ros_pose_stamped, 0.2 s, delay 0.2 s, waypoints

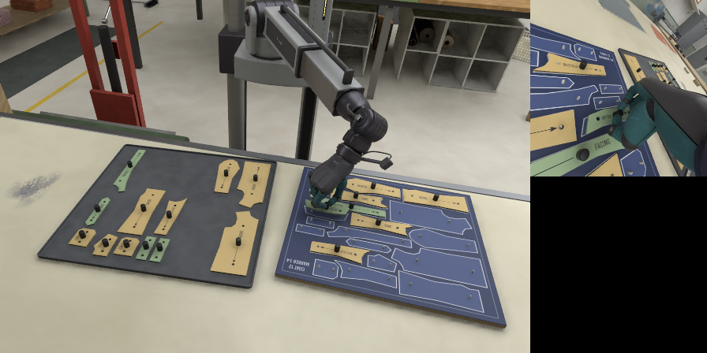R 737 236 37, -1 1 -100, 65 -76 -1, 0, tips 18 35 104, 19 59 104, 7 32 73, -8 28 68, -16 30 59. Base. Camera 1451 154 685, -78 -8 -62, -14 99 4
pose: {position: {x: 0.7371, y: 0.2355, z: 0.0369}, orientation: {x: -0.938, y: -0.346, z: 0.003, w: 0.004}}
gripper: {position: 0.0000}
thumb: {thumb_x: 0.0181, thumb_y: 0.0355, thumb_z: 0.1042}
index: {index_x: 0.0192, index_y: 0.0586, index_z: 0.1040}
middle: {middle_x: 0.0065, middle_y: 0.0323, middle_z: 0.0731}
ring: {ring_x: -0.0079, ring_y: 0.0285, ring_z: 0.0677}
little: {little_x: -0.0163, little_y: 0.0305, little_z: 0.0591}
base: {forward: 0.0000, left: 0.0000, turn_left: 0.000}

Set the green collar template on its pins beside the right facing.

pose: {position: {x: 0.7367, y: 0.2364, z: 0.0327}, orientation: {x: -0.936, y: -0.351, z: 0.006, w: 0.006}}
gripper: {position: 0.0012}
thumb: {thumb_x: 0.0183, thumb_y: 0.0369, thumb_z: 0.1022}
index: {index_x: 0.0190, index_y: 0.0548, index_z: 0.1022}
middle: {middle_x: 0.0065, middle_y: 0.0323, middle_z: 0.0730}
ring: {ring_x: -0.0081, ring_y: 0.0285, ring_z: 0.0661}
little: {little_x: -0.0157, little_y: 0.0306, little_z: 0.0598}
